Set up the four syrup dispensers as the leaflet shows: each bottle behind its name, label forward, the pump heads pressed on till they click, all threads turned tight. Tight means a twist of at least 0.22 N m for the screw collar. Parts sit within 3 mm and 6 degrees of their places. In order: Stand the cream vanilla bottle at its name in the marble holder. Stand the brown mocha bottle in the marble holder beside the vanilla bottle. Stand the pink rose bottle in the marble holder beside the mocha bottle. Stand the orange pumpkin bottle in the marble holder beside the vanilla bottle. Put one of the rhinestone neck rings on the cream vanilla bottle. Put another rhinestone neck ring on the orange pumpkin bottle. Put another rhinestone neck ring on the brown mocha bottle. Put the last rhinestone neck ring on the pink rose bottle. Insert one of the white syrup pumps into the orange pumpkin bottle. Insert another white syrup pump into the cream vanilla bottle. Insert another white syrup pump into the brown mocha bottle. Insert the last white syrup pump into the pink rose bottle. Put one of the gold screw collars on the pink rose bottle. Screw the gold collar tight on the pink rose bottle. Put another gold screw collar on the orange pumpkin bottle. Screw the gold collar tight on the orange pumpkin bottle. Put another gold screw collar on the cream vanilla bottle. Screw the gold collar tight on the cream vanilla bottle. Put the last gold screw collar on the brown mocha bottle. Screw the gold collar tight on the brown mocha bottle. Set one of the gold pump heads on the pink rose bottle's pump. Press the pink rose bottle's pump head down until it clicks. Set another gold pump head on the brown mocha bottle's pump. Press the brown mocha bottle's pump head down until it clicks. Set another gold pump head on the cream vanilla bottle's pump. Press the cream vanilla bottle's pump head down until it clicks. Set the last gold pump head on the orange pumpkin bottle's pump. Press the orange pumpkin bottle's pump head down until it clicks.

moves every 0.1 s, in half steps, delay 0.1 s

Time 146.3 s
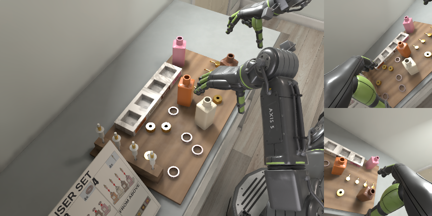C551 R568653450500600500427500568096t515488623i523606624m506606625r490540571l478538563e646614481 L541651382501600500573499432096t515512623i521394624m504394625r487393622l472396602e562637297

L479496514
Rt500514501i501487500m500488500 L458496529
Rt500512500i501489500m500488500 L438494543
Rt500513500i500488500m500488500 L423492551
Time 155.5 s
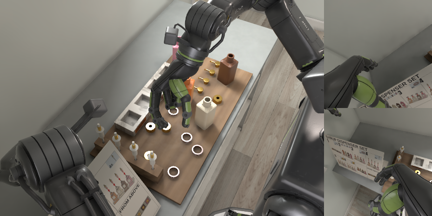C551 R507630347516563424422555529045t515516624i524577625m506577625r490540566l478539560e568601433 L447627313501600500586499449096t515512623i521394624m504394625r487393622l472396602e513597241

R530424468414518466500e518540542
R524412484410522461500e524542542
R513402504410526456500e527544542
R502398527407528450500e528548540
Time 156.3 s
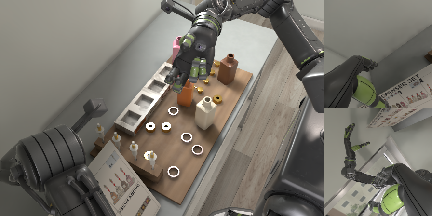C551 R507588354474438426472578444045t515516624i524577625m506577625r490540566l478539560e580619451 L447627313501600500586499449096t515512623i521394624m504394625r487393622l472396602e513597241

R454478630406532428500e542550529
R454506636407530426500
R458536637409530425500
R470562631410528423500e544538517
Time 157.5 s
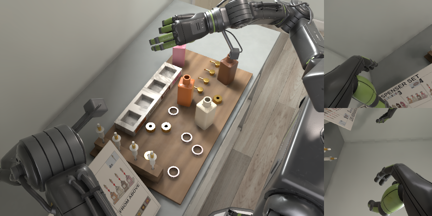C551 R502638422428561533438464431045t515516624i524577625m506577625r490540566l478539560e609643462 L447627313501600500586499449096t515512623i521394624m504394625r487393622l472396602e512597241

R581584499459518442500e531510499
R579574492463516446500e524510498
R576562489470516450500e518508498
R572548488476512455500e520508499
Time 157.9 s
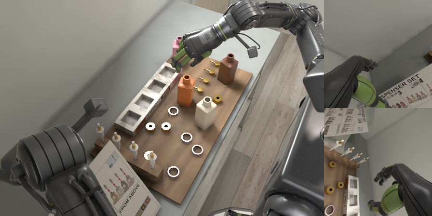C551 R520658420465592516416477451045t515516624i524577625m506577625r490540566l478539560e617645462 L447627313501600500586499449096t515512623i521394624m504394625r487393622l472396602e512597241

R565536487479510461500e517506500
R556528490484508468500
R545520490488506475500
R535512492491506480500
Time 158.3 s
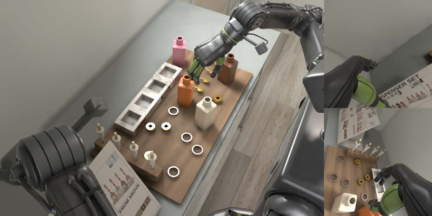C551 R535667417492600503409494460045t515516624i524577625m506577625r490540566l478539560e621647461 L447627313501600500586499449096t515512623i521394624m504394625r487393622l472396602e512597241

R524508495495504487500
hold
R503498497499500499500
R501498499
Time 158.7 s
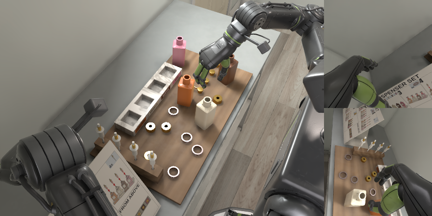C551 R539668416500600500408500462045t515516624i524577625m506577625r490540566l478539560e623646461 L447627313501600500586499449096t515512623i521394624m504394625r487393622l472396602e512597241

hold
hold
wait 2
R500498497
hold
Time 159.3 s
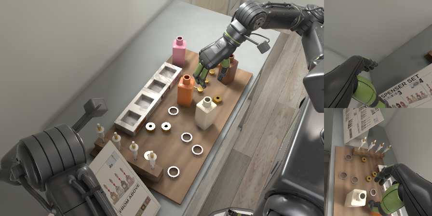C551 R539668416500600500408500462045t515516624i524577625m506577625r490540566l478539560e623646461 L447627313501600500586499449096t515512623i521394624m504394625r487393622l472396602e512597241

hold
hold
R503514500t500504500i500499500m500499500
R503534500t500508500i500496500m500497500r500500498l500500498
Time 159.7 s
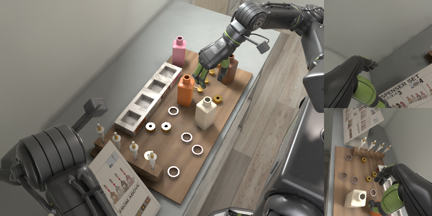C551 R539669416500600500408500462045t515517624i524577625m506577625r490540566l478539560e622646461 L447627313501600500586499449096t515512623i521394624m504394625r487393622l472396602e512597241

R503552500t500503500i500499500m500499500r500500499l501500500
R501560499t500498500r500500501
R501552499r500500501l500500501
R503534500
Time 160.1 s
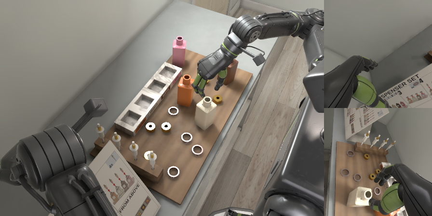C551 R539681416500600500408500462041t515520624i524575625m506575625r490540566l479539560e625649460 L447627313501600500586499449096t515512623i521394624m504394625r487393622l472396602e512597241

R503516500
hold
hold
R501516499
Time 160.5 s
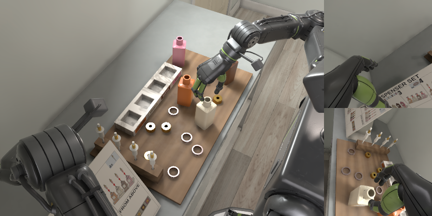C551 R539684416500600500408500462042t515518624i524576625m506575625r490540566l478539560e627651460 L447627313501600500586499449096t515512623i521394624m504394625r487393622l472396602e512597241

R501536499t500505500i500498500m500498500r500500499l500500499
R503542500t500503500i500497500r499500500l501500500
R503536500501500501500t500505500m500498500r500500499l501500499
R503520500i500496500m500496500r500500501l501500500
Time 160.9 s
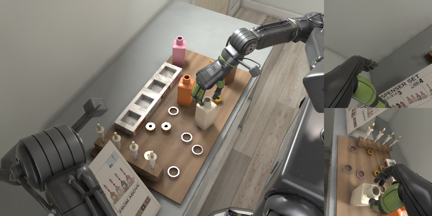C551 R539692416500600500408500462037t515521624i524573625m506574625r490540566l479539559e628652460 L447627313501600500586499449096t515512623i521394624m504394625r487393622l472396602e512597241

Rt500511500i500488500m500489500
Rt500510500m500489500l500500501
Rt500501500i500499500m500499500
Rt501507498i499499499m500498499r500500498l500500499
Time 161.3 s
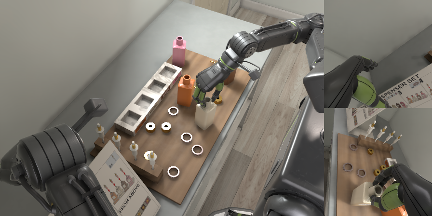C551 R539693416500600500408500462023t515527625i524565626m506566626r490540566l479539560e628653460 L447627313501600500586499449096t515512623i521394624m504394625r487393622l472396602e512597241

Rt501514495i499496498m500495497r500500497l500500497
Rt501516495i499493498m500493497r500500497l501500497
R501494499500502500500t501515496i499491498m500492497r500500497l501500497
R494480500500510500500r500500497
R480464501500520500500r500500497l500500498
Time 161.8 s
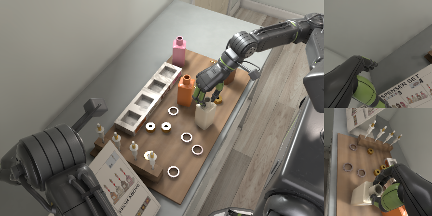C551 R539693416500600500407500462021t515530624i524565625m506566625r490540563l479539557e628653460 L447627313501600500586499449096t515512623i521394624m504394625r487393622l472396602e512597241

R451462506500536500500r500500497l500500498
R421466511501552501500
R404470514501560501500r500501497l500501498
R401474517500560500500
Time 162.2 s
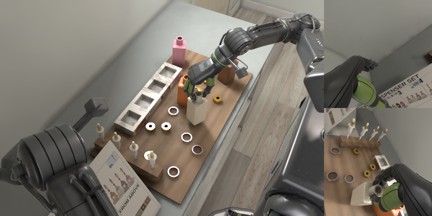C551 R528686418500600500401500488021t515530624i524565625m506566625r490540560l479539554e615654461 L447627313501600500586499449096t515512623i521394624m504394625r487393622l472396602e512597241

R404476522500562500500
R409480529503562500500r499501498l500501499
R410484536503562500500
R412490543501562501500e404486464
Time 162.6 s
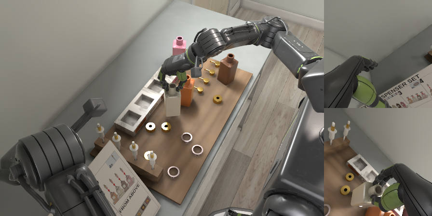C551 R507682423501600499406501534021t515530624i524565625m506566625r490541557l479540552e590655458 L447627313501600500586499449096t515512623i521394624m504394625r487393622l472396602e513597241

R415494546501560501500r500502499l500501499e414484463
R423496546503554500500e424486461
R444498535503542500500
R465496522501528501500
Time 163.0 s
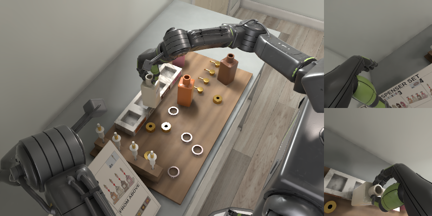C551 R488681433501600499430501571021t515530624i524565625m506566625r490543556l478542551e571652450 L447627313501600500586499449096t515512623i521394624m504394625r487393622l472396602e513597241

R485496513
R500496506501504501500
hold
hold
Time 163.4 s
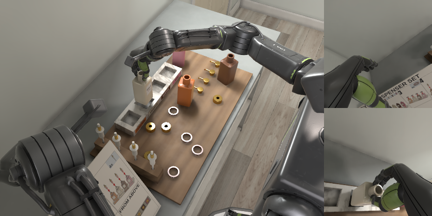C551 R482681436501600500440501580021t515530624i524565625m506566625r490543556l478542551e566651446 L447627313501600500586499449096t515512623i521394624m504394625r487393622l472396602e513597241

hold
hold
R503500500
R504504501500500503500
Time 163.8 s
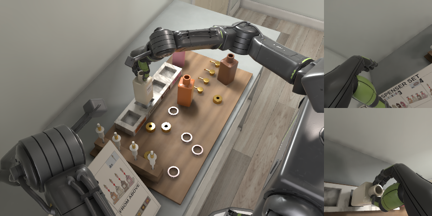C551 R483681436500600500440500580021t515530624i524565625m506566625r490543556l478542551e566652446 L447627313501600500586499449096t515512623i521394624m504394625r487393622l472396602e513597241

R504506501499502504500
R504506501499502504500
R504508501497502503500
R504508501
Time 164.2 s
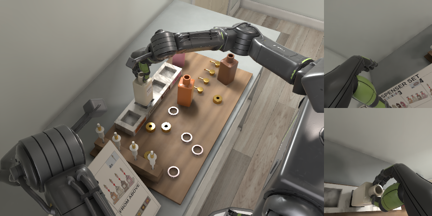C551 R483683436498600500441499580021t515530624i524565625m506566625r490543556l478542551e567653447 L447627313501600500586499449096t515512623i521394624m504394625r487393622l472396602e513597241

R504508501
R504506501
R503506500
R503506500
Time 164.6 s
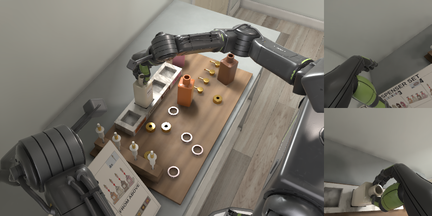C551 R483686436498600499441500581021t515530624i524565625m506566625r490543556l478542551e568655447 L447627313501600500586499449096t515512623i521394624m504394625r487393622l472396602e513597241

R503508500
R503508500
R503508500
R503508500
